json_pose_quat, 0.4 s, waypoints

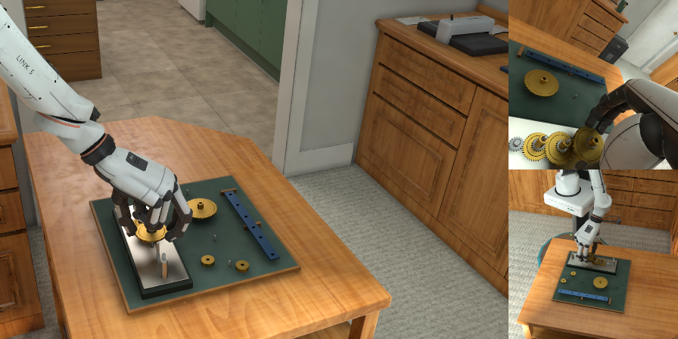R 427 384 85, 2 -1 -100, 99 -10 2, 54, tips 21 29 176, 34 104 178, 9 105 177, -14 60 80, -31 59 72. Base. Camera 506 -515 792, 11 84 -53, 99 -9 7
{"arm": {"position": [0.427, 0.384, 0.085], "rotation": [0.010, 0.743, 0.670, 0.005], "gripper": 0.054, "thumb": [0.021, 0.029, 0.176], "index": [0.034, 0.104, 0.178], "middle": [0.009, 0.105, 0.177], "ring": [-0.014, 0.060, 0.080], "little": [-0.031, 0.059, 0.072]}, "base": [0.000, 0.000, 0.000]}

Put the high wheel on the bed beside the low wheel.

{"arm": {"position": [0.427, 0.384, 0.075], "rotation": [0.009, 0.743, 0.670, 0.005], "gripper": 0.040, "thumb": [0.023, 0.040, 0.174], "index": [0.033, 0.099, 0.177], "middle": [0.009, 0.100, 0.176], "ring": [-0.014, 0.061, 0.079], "little": [-0.030, 0.059, 0.072]}}
